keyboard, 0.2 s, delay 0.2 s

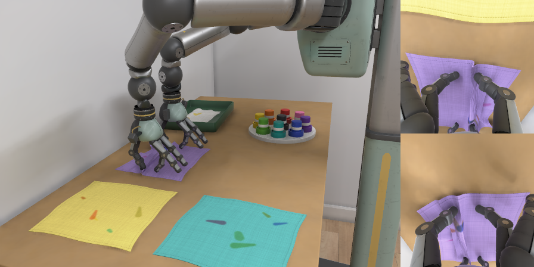R -102 424 1135, 0 100 1, 94 1 -34, 33, tips 0 -28 145, 23 102 129, 0 23 147, -23 103 129. L -164 425 956, 0 100 0, -94 0 34, 27, tips 0 22 145, 23 -102 129, 0 -23 147, -23 -102 129. Base. Camera 443, -1 33 95, 100 4 0

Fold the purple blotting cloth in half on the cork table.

R> d2 f1 x33 thumb 0 9 -4 index 0 -3 3 middle 0 -9 -5 ring 0 -3 3 L> d3 s1 x27 thumb 0 -19 -10 index 0 4 3 middle 0 30 -18 ring 0 5 4
